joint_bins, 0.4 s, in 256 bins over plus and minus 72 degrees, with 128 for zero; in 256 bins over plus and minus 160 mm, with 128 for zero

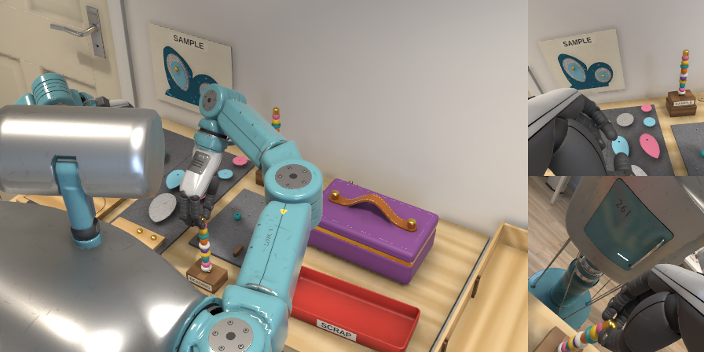R joints 107 -9 -89 54 129 -107 -110, 428 61 173, 0 0 -100, -100 1 0, 8, tips 15 36 124, 24 60 125, 6 58 125. L joints 48 60 -12 127 61 -87 72, 512 281 220, 18 -47 -87, -94 -35 0, 10, tips 18 -29 106, 18 -65 108, 6 -44 74. Torso joints 227. Base. Camera -341 -551 1026, 68 41 -61, 52 -85 0

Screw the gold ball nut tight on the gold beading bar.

130 157 125 169 130 180 195 0 129 132 126 128 127 128 128 126 127 128 128 128 128 128 128 128 27 128 128 128 128 128 128 128 128 128 128 128 128 128
